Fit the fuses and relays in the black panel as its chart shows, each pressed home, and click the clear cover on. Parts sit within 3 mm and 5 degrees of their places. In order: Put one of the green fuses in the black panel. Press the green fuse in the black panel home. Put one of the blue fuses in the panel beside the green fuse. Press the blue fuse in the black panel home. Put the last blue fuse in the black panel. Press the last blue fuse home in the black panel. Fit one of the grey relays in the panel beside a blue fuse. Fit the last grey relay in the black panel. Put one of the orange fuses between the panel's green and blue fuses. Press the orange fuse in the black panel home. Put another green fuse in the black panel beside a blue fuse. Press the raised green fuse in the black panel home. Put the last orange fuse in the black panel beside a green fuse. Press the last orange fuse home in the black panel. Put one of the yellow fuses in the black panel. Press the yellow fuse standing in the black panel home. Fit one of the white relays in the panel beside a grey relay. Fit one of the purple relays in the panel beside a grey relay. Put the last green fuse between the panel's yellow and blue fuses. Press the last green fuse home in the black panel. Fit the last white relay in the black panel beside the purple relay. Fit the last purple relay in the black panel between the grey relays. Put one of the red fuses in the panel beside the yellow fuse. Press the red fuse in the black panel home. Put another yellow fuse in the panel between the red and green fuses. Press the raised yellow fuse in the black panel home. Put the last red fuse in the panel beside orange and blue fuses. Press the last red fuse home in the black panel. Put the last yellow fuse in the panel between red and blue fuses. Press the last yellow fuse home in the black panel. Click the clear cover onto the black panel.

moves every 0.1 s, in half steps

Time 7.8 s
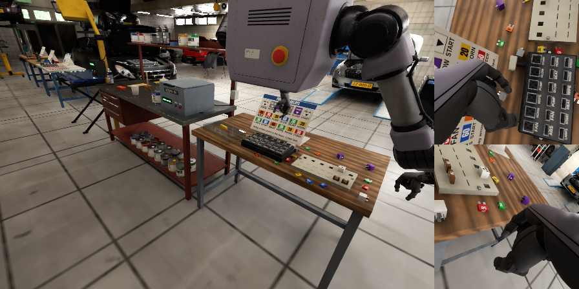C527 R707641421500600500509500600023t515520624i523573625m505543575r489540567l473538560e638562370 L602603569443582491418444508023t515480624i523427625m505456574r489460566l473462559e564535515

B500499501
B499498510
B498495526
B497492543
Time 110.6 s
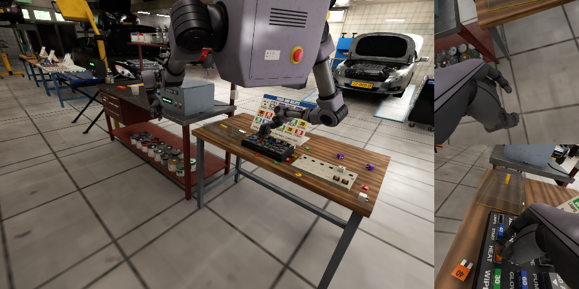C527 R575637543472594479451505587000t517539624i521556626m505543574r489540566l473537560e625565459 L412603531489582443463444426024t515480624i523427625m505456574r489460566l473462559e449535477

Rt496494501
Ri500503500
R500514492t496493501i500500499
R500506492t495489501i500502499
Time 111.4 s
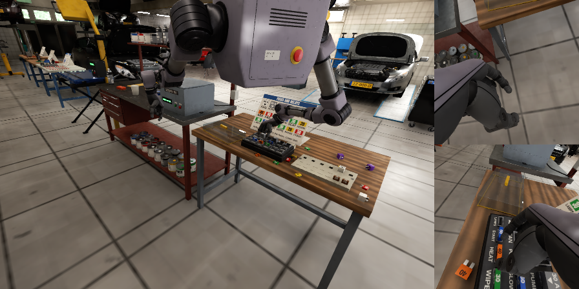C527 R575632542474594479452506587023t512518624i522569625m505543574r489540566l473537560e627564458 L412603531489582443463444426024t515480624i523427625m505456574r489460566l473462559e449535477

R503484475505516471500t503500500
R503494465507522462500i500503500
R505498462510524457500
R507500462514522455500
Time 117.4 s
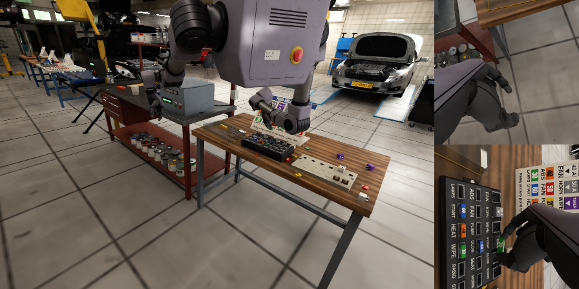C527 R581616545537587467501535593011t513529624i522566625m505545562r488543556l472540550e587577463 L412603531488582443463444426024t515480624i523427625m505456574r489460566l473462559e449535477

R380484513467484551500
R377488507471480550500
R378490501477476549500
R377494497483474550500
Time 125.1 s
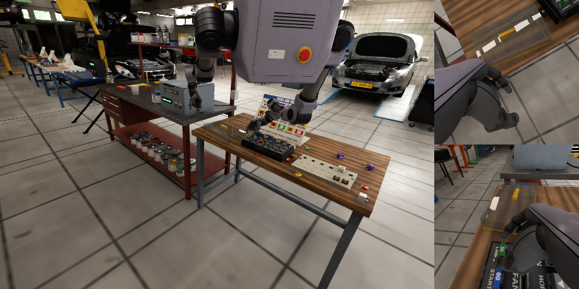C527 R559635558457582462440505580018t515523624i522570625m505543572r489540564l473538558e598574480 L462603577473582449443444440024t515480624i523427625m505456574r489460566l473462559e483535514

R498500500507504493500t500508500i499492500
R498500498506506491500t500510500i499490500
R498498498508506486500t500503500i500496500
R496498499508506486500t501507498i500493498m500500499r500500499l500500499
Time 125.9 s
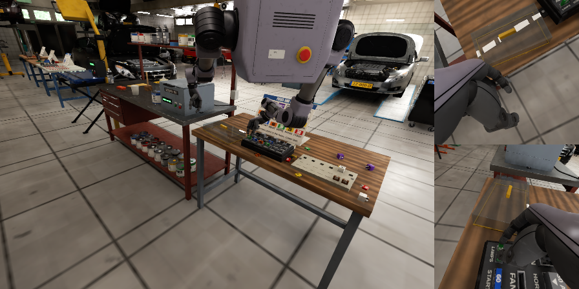C527 R558634558470592476449506586001t515534625i521558626m505543575r489540566l473538560e589575471 L462603576473582449443444440024t515480624i523427625m505456574r489460566l473462559e483535514

R498500498506504491500t501511497i499489496m500501499r500500499l500500499
R500506500t500502500i500499500m500500499r500500499l500499500
R500514500m500499500
R500516500m500500501r500500501
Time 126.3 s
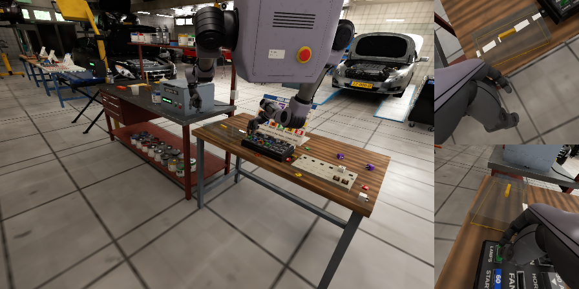C527 R558635559472594478451505587000t516538624i521554625m505543574r489540565l473537560e587575469 L463603577473582449443444440024t515480624i523427625m505456574r489460566l473462559e483535514

R499518496i500503501
R499522494500500498500t498498500i500504500
R499522494t498498500
R499516494i500504501
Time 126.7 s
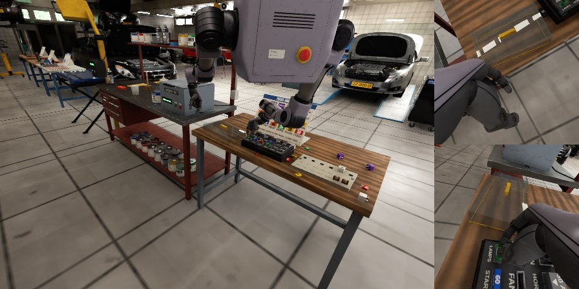C527 R558637559473594479451505587000t517537624i521557625m505544575r489540566l473537560e587575470 L463603577473582449443444440024t515480624i523427625m505456574r489460566l473462559e483535514

Rt497497501
Rt498501500i500499500m500500499r500500499
Rt499507498i500494497m500500497r500500497l500500498
Rt499509498i499492497
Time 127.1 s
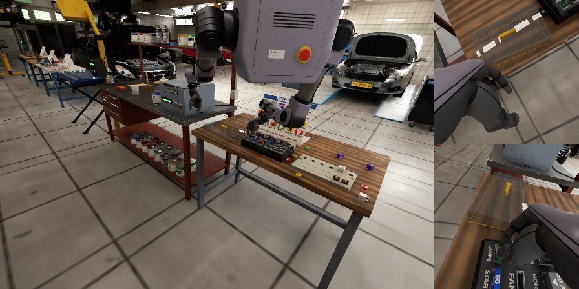C527 R558637559473594479451506587000t517539623i521553624m505544573r489540564l473537559e587575470 L463603577473582449443444440024t515480624i523427625m505456574r489460566l473462559e483535514

R498508492t499502499i500499499r500500499
R497498494t498489501i501513502m500500501r500500501l500500501
R497482496500500502500t498481501i502520502m500500502r500500502
R501468496504498501500t499482501i502518502m500500502
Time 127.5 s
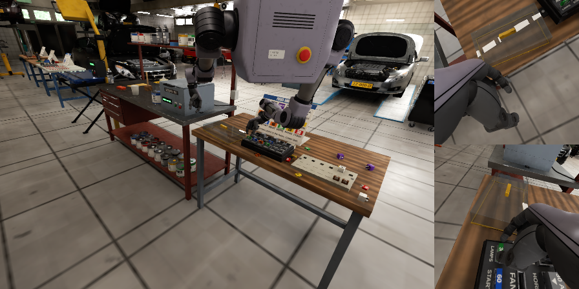C527 R558634558473594479451505587013t515527624i522567625m505544573r489540565l473537559e586576469 L462603576473582449443444440024t515480624i523427625m505456574r489460566l473462559e483535514

R504470481518480501500
R507482464533460500500
R513494449544450498500
R514502444554448496500
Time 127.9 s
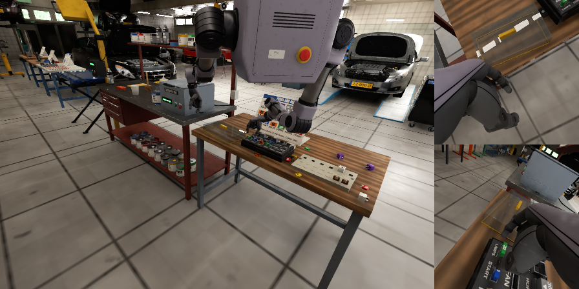C527 R560631550478598498427485567023t515520624i523573626m505544574r489540566l473537559e590577459 L462603577473582449443444440024t515480624i523427625m505456574r489460566l473462559e483535514

R513508440560450493500
R515512438562456492500
R515516438563460490500
R515518438564466486500
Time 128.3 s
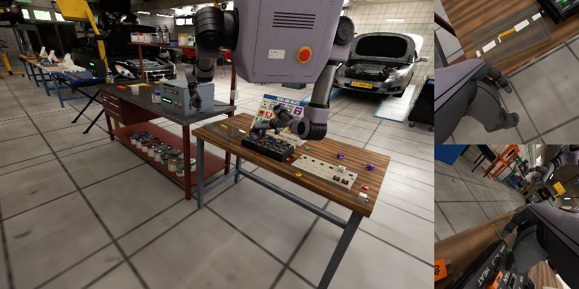C527 R563633538481591537409469528023t515520624i523573626m505544574r489540566l473537559e597576441 L463603576473582449443444440024t515480624i523427625m505456574r489460566l473462559e483535514

R513520442560472484500
R513524442559476480500
R513524449555482479500
R511526453551486478500
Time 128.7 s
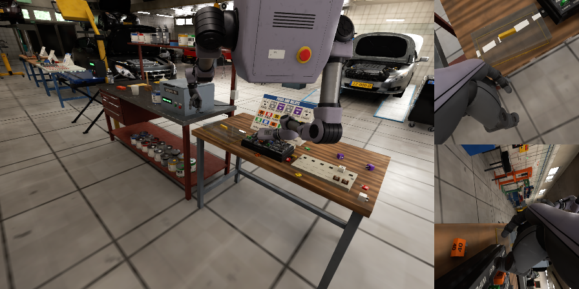C527 R566637528484570570403477501023t515520624i523573626m505544574r489540566l473537559e602572425 L462603576473582449443444440024t515480624i523427625m505456574r489460566l473462559e483535514

R509526464539490482500
R506522477526494487500
R502514489513496491500
hold
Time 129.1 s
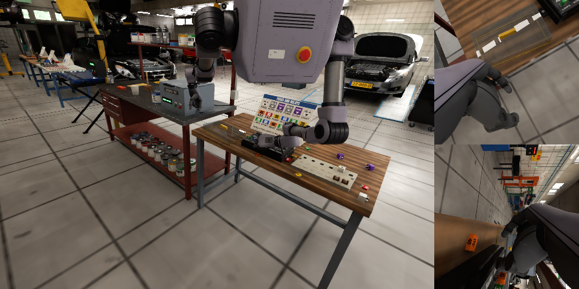C527 R567641523487559580401487494023t515520624i523573626m505544574r489540566l473537559e604570420 L462603576473582449443444440024t515480624i523427625m505456574r489460566l473462559e483535514

hold
hold
R502520500
R502542498500498502500
R502546498
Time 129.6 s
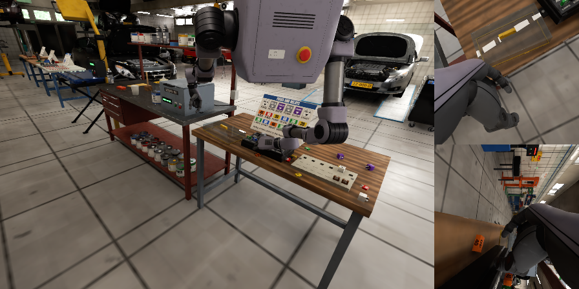C527 R567645523486559580401486493023t515520624i523573626m505544574r489540566l473537559e606571423 L462603576472582449443444440024t515480624i523427625m505456574r489460566l473462559e483535514

R500542500500500500500
R498534500
R500524500
R502518500
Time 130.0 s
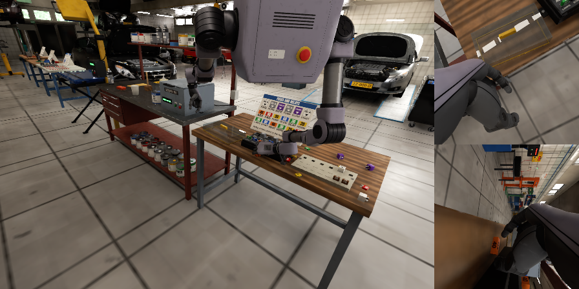C527 R567653523486558580401486493023t515520624i523573626m505544574r489540566l473537559e607573427 L462603577472582449443444440024t515480624i523427625m505456574r489460566l473462559e483535514

R502514500
R500508500
hold
hold
Rt501504501i499496500
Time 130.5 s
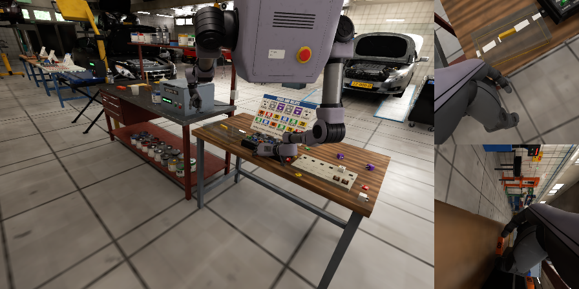C527 R567654523486558580401486493023t514521624i523573626m505544574r489540566l473537559e607573428 L462603576473582449443444440024t515480624i523427625m505456574r489460566l473462559e483535514

R500504500t501505500i499494500
hold
R500506500t502508498i499491498
Rt502515496i499484495m500500497r500500497l500500498
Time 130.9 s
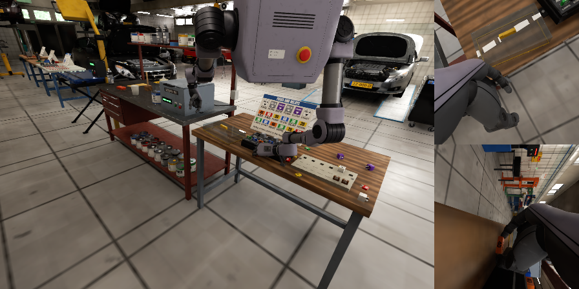C527 R567654523485558580401485493016t514526624i523571626m505544574r489540566l473537559e607573429 L462603576473582449443444440024t515480624i523427625m505456574r489460566l473462559e483535514

Rt502518495i498479493
Ri498480494m500500497r500500497l500500497
Rt502515496m500500497r500500497
R504502499m500500497l500500498
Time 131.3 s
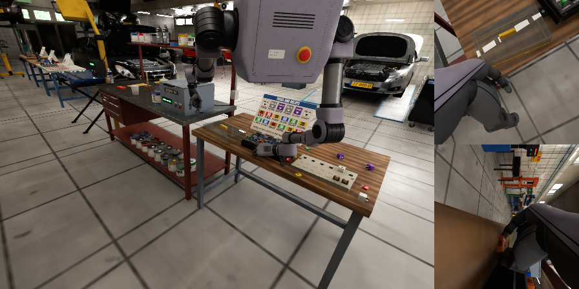C527 R566654523485558580401485493011t514530623i522568625m505544570r489541562l473537556e607573429 L462603577472582449443444440024t515480624i523427625m505456574r489460566l473462559e483535514

R504494499t503514496i498482494m500500497r500500497l500500498
R504484497t504512497i499484495m500500497r500501497l500500498
R500472498t503508498i499489497m500500497l500501498
R500474498500504500500t502503500i499494499m500500497r500501497l500501498
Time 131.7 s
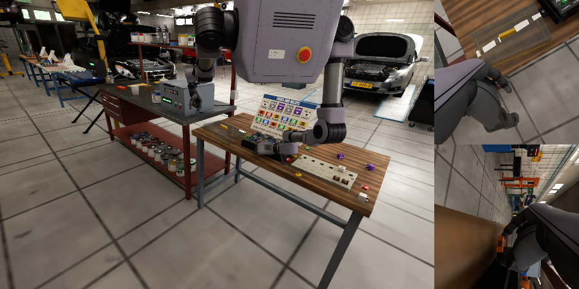C527 R567651523486559580401486493012t514529624i522568625m505544566r488541558l473538554e607573426 L462603576473582449443444440024t515480624i523427625m505456574r489460566l473462559e483535514

R503486493500508500500t501501500i499496499m500501498r500501499
R506494487500516500500t501502500m500501500r500500501l500501500
R506498478500522500500i500497499m500500502r500500502l500501501
R504498479500522500500t501504499m500499503r500499502
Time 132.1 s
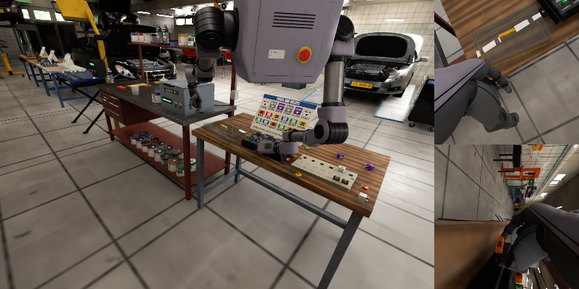C527 R568649520495559581401486504014t515526624i522567625m505545565r488542558l473539553e604570420 L462603577473582449443444440024t515480624i523427625m505456574r489460566l473462559e483535514

R504498487500516500500i500498500l500500501
R503506495502508500500
R502522498t500505499i499495499r500500501
R500528500t500504499
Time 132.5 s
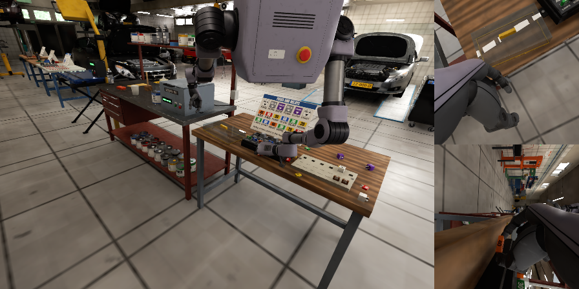C527 R569651518501558581402486511013t515528624i522569626m505544567r488541559l473539554e603570419 L462603576473582449443444440024t515480624i523427625m505456574r489460566l473462559e483535514

R500522500
R500512500i500496499
hold
R500502500498500500500
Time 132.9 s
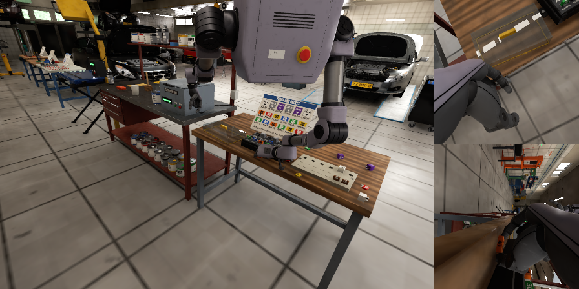C527 R569654519501558581402486511013t515528624i522568626m505544567r488541560l473539554e604571421 L462603576473582449443444440024t515480624i523427625m505456574r489460566l473462559e483535514

Ri500495499
hold
hold
Rt501502500i500498500
Rt500501500i500501500
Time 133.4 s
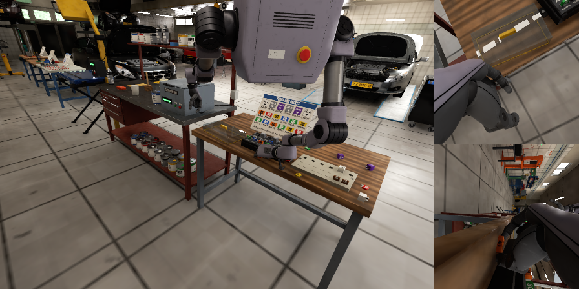C527 R569654519501559581402486511013t515527624i522568626m505544567r488541560l473539554e604571421 L462603576473582449443444440024t515480624i523427625m505456574r489460566l473462559e483535514

R500498500t500499500
Ri500501500
Rt500499500i500501500
Rt500498500
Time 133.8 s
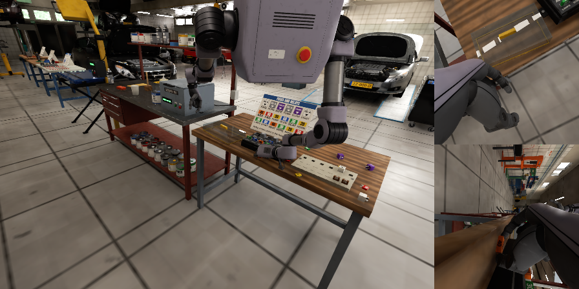C527 R569654518501559581402486511015t514526624i523570626m505544567r488541560l473539554e604570421 L462603576473582449443444440024t515480624i523427625m505456574r489460566l473462559e483535514

Rt500495500i500504500
Rt500494500m500500503r500499503l500499503
Rt500495500m500500505r500499504l500499504
Rm500500505r500499504l500499504
